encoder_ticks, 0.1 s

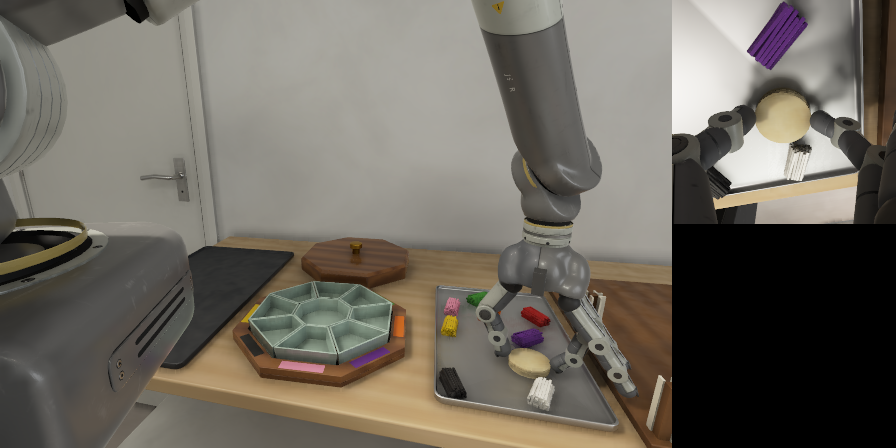R joints 66 51 5 94 -17 40 55, 324 -519 852, -1 -1 -100, -54 -84 1, 51, tips 0 -39 176, 30 111 168, 0 36 177, -30 112 167. Torso joints 832. Base. Camera -155 -222 1193, 96 -1 -27, -2 -100 -2
2801,2631,2100,3122,1849,2502,2675,51,0,-39,176,30,111,168,0,36,177,-30,112,167,832,0,0,2048

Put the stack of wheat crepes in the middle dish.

2801,2629,2100,3123,1849,2503,2674,36,0,-34,175,30,113,167,0,31,176,-30,109,170,832,0,0,2048
